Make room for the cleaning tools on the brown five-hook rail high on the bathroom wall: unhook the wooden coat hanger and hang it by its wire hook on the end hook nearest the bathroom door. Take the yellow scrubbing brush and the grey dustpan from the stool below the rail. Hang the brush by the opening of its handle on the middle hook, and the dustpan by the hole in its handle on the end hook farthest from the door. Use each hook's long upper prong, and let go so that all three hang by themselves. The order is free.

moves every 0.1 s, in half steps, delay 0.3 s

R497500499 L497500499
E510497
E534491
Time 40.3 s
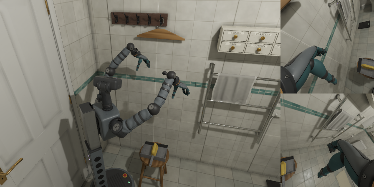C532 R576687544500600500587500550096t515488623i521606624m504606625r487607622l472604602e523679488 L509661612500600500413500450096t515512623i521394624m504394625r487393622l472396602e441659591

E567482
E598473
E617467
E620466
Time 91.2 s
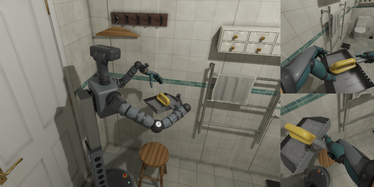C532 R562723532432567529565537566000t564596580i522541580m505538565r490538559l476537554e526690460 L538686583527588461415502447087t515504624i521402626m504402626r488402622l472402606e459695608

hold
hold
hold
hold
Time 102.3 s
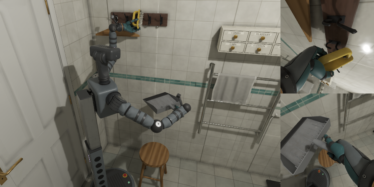C532 R562723532431566530565537566000t564596580i522541579m505538565r490538559l476537554e526690460 L499575647591460507478439424054t514488624i521420625m504419625r487421622l472413610e442643622

L502520511511500496500
L500516512511500496500
L499508505
L497502499503500501500
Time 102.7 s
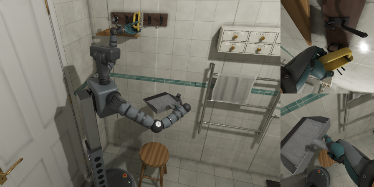C532 R561723532431567530565537566000t564596580i522541579m505538565r490538559l476537554e526690460 L500580651590457503477446419054t514488624i521420625m504419625r487421622l472413610e439653626

hold
hold
Lt502465492i500521496m501511498r501505499
Lt500488499i500507500m500504500r500502500
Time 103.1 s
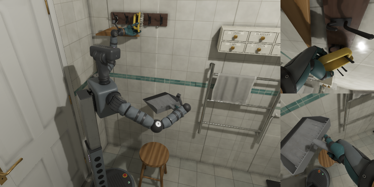C532 R561723532431567530565537566000t564596580i522541579m505538565r490538559l476537554e526690460 L500581652590456501477449417054t514488624i521420625m504419625r487421622l472413610e438655626

L498500497t500501500i500499500m500499500r500499500
Lt500501500
Lt500501500i500498500m500498500r500498500l500498499
Lt500501500i500498500m500498500r500497500l500497499
Lt500505500i500494500m500494500r500494500l500493498
Lt500509500i500489500m500490500r500490500l499487495
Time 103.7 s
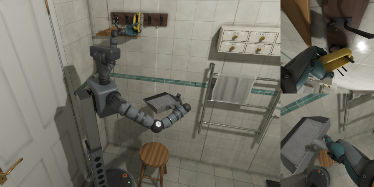C532 R562723532431567530565537566000t564596580i522541579m505538565r490538559l476537554e526690460 L500582652590456502477449417059t514491624i521418626m504417625r487419622l472413610e438655626

Lt501511500i500484499m500487500r500487499l500490496
Lt501507500m500492500r501491499l500494497
Li500497500m500498500l500495497
Lt500499500i500504501l500495497
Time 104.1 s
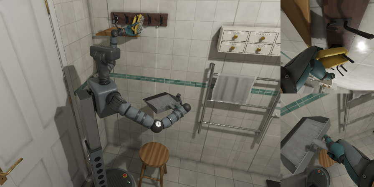C532 R561723532431567530565537566000t564596580i522541579m505538565r490538559l476537554e526690460 L500581652590456501477449417078t514499624i521406626m504407626r487409622l472402606e438655626

Lt500499500l500495498
Li500503500l500495497
Ll499496497
Ll500499500
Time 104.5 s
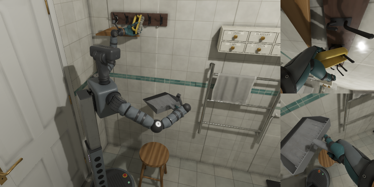C532 R562723532431566530565537566000t564596580i522541579m505538565r490538559l476537554e526690460 L500582652590456501477449417083t515502624i521403626m504404626r488405621l473400604e438655626

Ll500503502
Ll500506503
R499494498502498499500 L495500496i501501500l500504502
R502480499499490491500 L480506493l500502501
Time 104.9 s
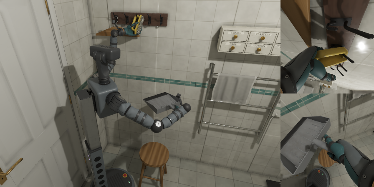C532 R561723532431567530565537566000t564596580i522541579m505538565r490538559l476537554e526690460 L500581652590456501477449417082t515501624i521405625m504404626r488405621l472396603e438655626

R505464501496480481500 L465514493i500501500
R506454503494476478500 L460516491l500502501
R506454503492476479500 L457516490l500503502
R506456503493476481500 L459516489l500503502
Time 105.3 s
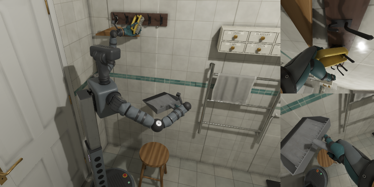C532 R562721532433570525563535569000t564596580i522541579m505538565r490538559l476537554e527689461 L498582651590456501477449417081t515501624i522405625m504404626r488405621l472400605e437656627

R506458503495474480500 L461518488
R505456504495474480500 L462520487
R503454505495476480500 L465524484
R501452506494476478500 L463532477
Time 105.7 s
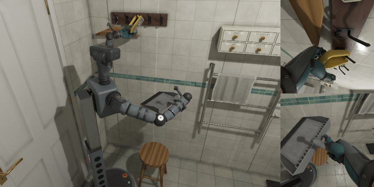C532 R565710532445583505553530580000t564596580i522541579m505538565r490538559l476537554e532681468 L488587649590456502477449417081t515501624i521405625m504404626r488405621l472404607e430661628

R500452507492476479500 L466538474
R496452509493476481500 L472540472
R497454511493476481500 L481544472500502500500e472540496
R495454512493474481500 L504556467503512505500e489550493
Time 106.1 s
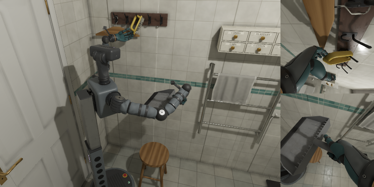C532 R567702534458591492543527586000t564596580i522541579m505538565r490538559l476537554e533676471 L481593646590456502477449417081t515501624i521406625m504404626r488405621l472405607e425666629

R493452511493474481500 L527568463504524511500
R493452511495476480500 L542574461505530513500
R491452512495476480500 L548574460505530513500
R487452513493476481500 L547574458505530513500
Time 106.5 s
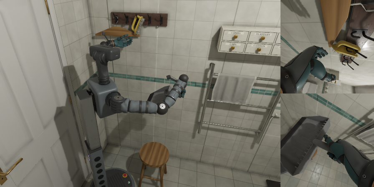C532 R567692536476595480530527591000t564596580i522541579m505538565r490538559l476537554e535669477 L480605639591459495473450418081t515501624i521406625m504404626r488405621l472405607e419675628

R485452514493476481500 L547574458505530513500
R485452514493476481500 L546574459505530513500
R487456513494476482500 L546574459505530513500
R492472507497486490500 L546576459505530513500
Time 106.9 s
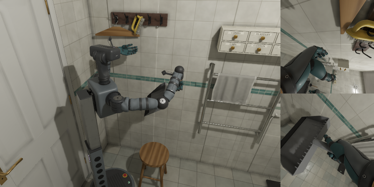C532 R566681539497596471517529594000t564596580i522541579m505538565r490538559l476537554e535662482 L491622630591468473460449424081t515501624i521406625m504404626r488405621l472405607e424689624

R497490499499496498500 L546578459504530514500
L545578457505530516500
L543578458506530515500
L541578459505530513500
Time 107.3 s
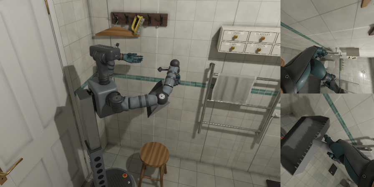C532 R564674542512594468508531595000t564596580i522541579m505538565r490538559l476537554e535657486 L501640621585478451448447433081t515501624i521406625m504404626r488405621l472405607e426699619

L541578459505530513500
L541578459506530515500
L539580460506530515500
L538582459505530513500
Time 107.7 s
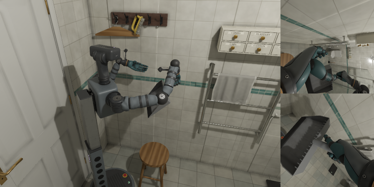C532 R565674542512594468508532595000t564596580i522541579m505538565r490538559l476537554e535657486 L511658612572489432439444444081t515501624i521406625m504404626r488405621l472405607e428706614

L538582459505530513500
L538580459506530515500
L538580462506530515500e546500487
L536580463506530515500
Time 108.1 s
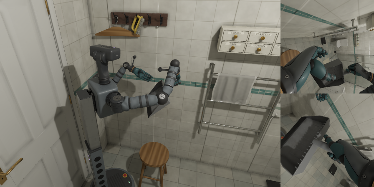C532 R565674542512594468508532595000t564596580i522541579m505538565r490538559l476537554e535657486 L520677602555499416433439457081t515501624i521406625m504404626r488405621l472405607e431709611

L534574464507530512500
L519546477504518507500
hold
hold
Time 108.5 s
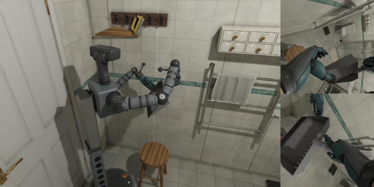C532 R565674542512594468508532595000t564596580i522541579m505538565r490538559l476537554e535657486 L529698593530508405431433473081t515501624i521406625m504404626r488405621l472405607e442709607

hold
hold
hold
L500500500
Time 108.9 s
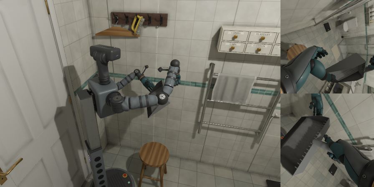C532 R565674541512594468508532595000t564596580i522541579m505538565r490538559l476537554e535657486 L529699592528509404431432474081t515501624i521406625m504404626r488405621l472405607e443709607

R496500498 L503498501
L500498500
R496498498
hold
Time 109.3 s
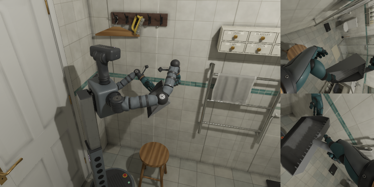C532 R565674541512594468508532595000t564596580i522541579m505538565r490538559l476537554e535657486 L530699592528509404432432474081t515501624i521406625m504404626r488405621l472405607e443709607

hold
L503500473501500502500t500495500i500505500m500504500r500506500l500505502
L508500447504500502500t500489500i500511500m500510500r500511500l500510502
L509498437504500502500t500488500i500512500m500511500r500513500l500512502
L508498439502498503500t500489500i500510500m500512500r500506500l500505500
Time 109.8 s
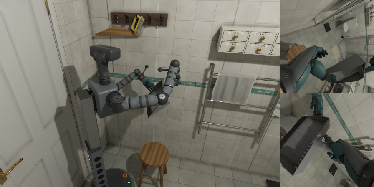C532 R565674541512594468508532595000t564596580i522541579m505538565r490538559l476537554e535657486 L530699592528509404432432473081t515501624i521406625m504405626r488405621l472405607e443709607

L510500443t500496500i500505500m500505500r500505500l500503500
L509502448501500502500t500497500i500503500m500505500r500503500
L508502458t500498500i500502500m500501500
L506502466t500488499i500507499m500504499
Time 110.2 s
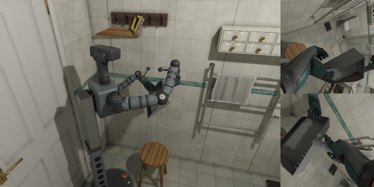C532 R565674541512594468508532595000t564596580i522541579m505538565r490538559l476537554e535657486 L533700578528512405434431471055t515488625i521419625m504418626r488417621l472417609e444711604

L503502470t500499500i500501500m500501500
L504502475i500498500
L501502483m500499500
L499500494i500498500
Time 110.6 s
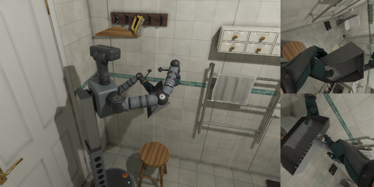C532 R565674541512594468508532595000t564596580i522541579m505538565r490538559l476537554e535657486 L535700570528512405434431471044t515482624i521424625m504421625r488420621l473418610e447713600

hold
hold
hold
hold
L496498500
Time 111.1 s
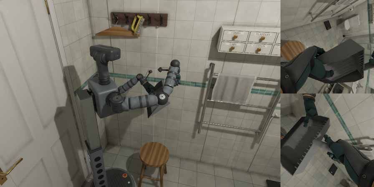C532 R565674541512594468508532595000t564596580i522541579m505538565r490538559l476537554e535657486 L536701567528512405434431471050t515486624i521421625m504421625r488420621l473418610e447714599

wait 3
Lt500495500i500505500m500505500r500505500l500503500
hold
Lt500495500i500505500m500505500r500505500l500503500
Lt500496500i500505500m500505500r500505500l500503500
Lt500496500i500505500m500505500l500504500
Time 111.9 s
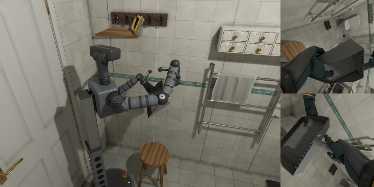C532 R565674541512594468508532595000t564596580i522541579m505538565r490538559l476537554e535657486 L535701567528512405434431471048t515485625i521422625m504421625r488421621l473419610e447714599

Lt500496500i500505500m500505500r500504500
Lt500496500i500505500m500505500r500504500l500504500
Lt500495500i500505500m500505500r500504500l500504500
Lt500495500i500505500m500505500r500504500l500504500
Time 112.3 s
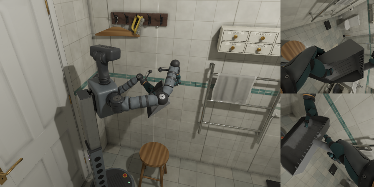C532 R565674541512594468508532595000t564596580i522541579m505538565r490538559l476537554e535657486 L535701567528512405434431471035t515479625i521429625m504429625r488427621l472423610e447714599

Lt500495500i500505500m500505500r500504500l500504500
Lt500495500i500505500m500505500r500504500l500505500
Lt500495500i500505500m500505500r500504500l500505500
Lt499495500i500505500m500505500r500504500l500506500
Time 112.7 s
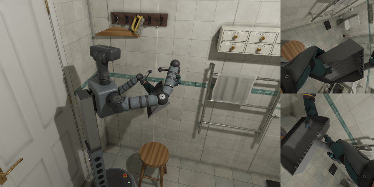C532 R565674541512594468508532595000t564596580i522541579m505538565r490538559l476537554e535657486 L535701567528512405434431471024t515474625i521435625m504435625r488432621l472428610e447714599

Lt499495500i500505500m500505500r500504500l500506500
Lt500501500i500505500m500505500r500504500l500506500
Lt500502500i500505500m500505500r500504500l500506500
Li500506500m500505500r500504500l500506500
